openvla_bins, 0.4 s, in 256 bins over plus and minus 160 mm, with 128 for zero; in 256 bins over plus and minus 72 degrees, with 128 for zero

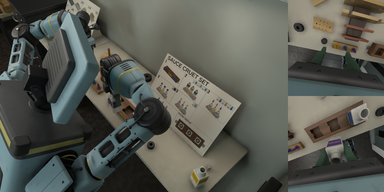R -135 17 1005, -2 68 73, 50 64 -59, 46. L -307 -229 1199, -1 68 73, 63 57 -52, 62. Base. Camera 897, 1 -68 -73

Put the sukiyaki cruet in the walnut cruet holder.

127 85 178 128 119 118 75 128 128 128 128 128 128 143 128 128 128
